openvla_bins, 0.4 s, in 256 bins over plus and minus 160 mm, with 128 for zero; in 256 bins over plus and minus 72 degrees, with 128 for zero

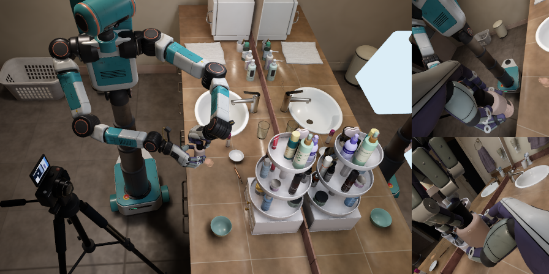R -23 76 1538, 87 -7 50, 37 74 -55, 40, tips 15 16 122, 21 70 123, 4 72 123, -13 73 119, -29 67 108. L -24 28 1487, -4 65 76, 74 53 -42, 35, tips 15 -23 122, 24 -72 123, 6 -73 122, -9 -31 78, -19 -32 70. Camera 1602, 4 -65 -76

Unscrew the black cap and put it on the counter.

127 127 128 128 128 128 70 128 128 128 128 128 128 128 128 128 128 128 128 128 128 128 127 127 128 128 128 128 31 128 123 128 128 133 128 128 132 129 128 128 128 128 128 128
